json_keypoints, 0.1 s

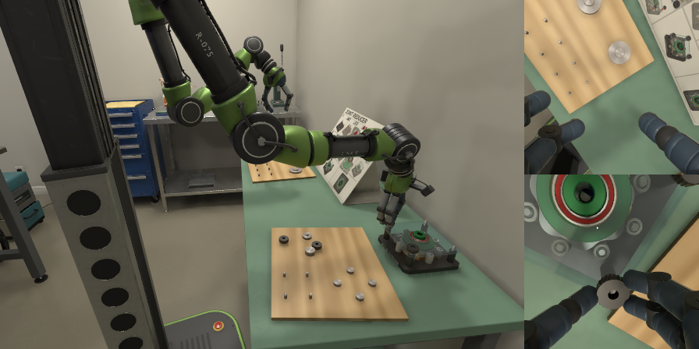R 618 -251 78, -11 -4 -99, -92 -37 12, 19, tips 0 -19 145, 12 18 146, -12 16 146. L 513 281 307, 18 3 -98, 66 -75 10, 57, tips 0 31 145, 12 -57 147, -12 -29 147. Base. Camera 73 -749 515, 30 86 -41, 94 -34 -3
{"right": {"points": [630.9, -246.9, 197.0, 635.7, -244.0, 75.6, 599.9, -258.5, 80.1], "thumb": [0.0, -19.0, 145.1], "index": [11.5, 17.7, 146.4], "middle": [-11.5, 16.3, 146.3]}, "left": {"points": [491.6, 277.5, 424.8, 538.1, 251.8, 310.5, 487.3, 309.7, 303.0], "thumb": [0.0, 31.0, 145.5], "index": [11.5, -57.4, 146.9], "middle": [-11.5, -29.4, 146.9]}, "base": [0.0, 0.0, 0.000]}

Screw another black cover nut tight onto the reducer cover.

{"right": {"points": [631.5, -250.5, 198.5, 631.3, -250.2, 77.9, 607.7, -253.2, 80.3], "thumb": [0.0, -8.2, 141.6], "index": [11.5, 9.9, 144.0], "middle": [-11.5, 8.3, 144.4]}, "left": {"points": [491.2, 277.0, 425.0, 537.7, 251.4, 310.6, 487.0, 309.2, 303.2], "thumb": [0.0, 31.2, 145.5], "index": [11.5, -57.4, 147.0], "middle": [-11.5, -29.9, 146.8]}, "base": [0.0, -0.1, 0.000]}
